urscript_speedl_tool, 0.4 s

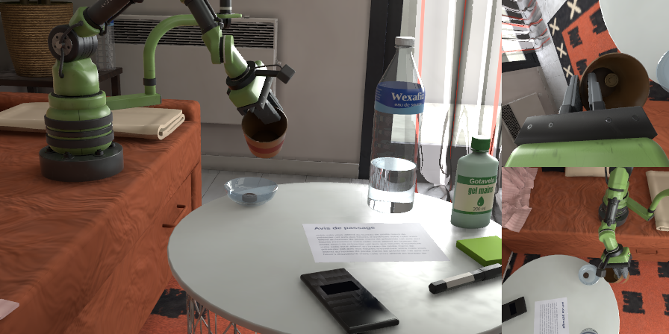R 45 274 1211, 55 76 35, -24 54 -81, 13. Camera 870, 0 31 95, 100 -1 0

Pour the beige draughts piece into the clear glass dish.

speedl(in_tool([-0.040, -0.040, 0.041, 0.57, -0.11, 0.35]), a=5)
rq_move(254)
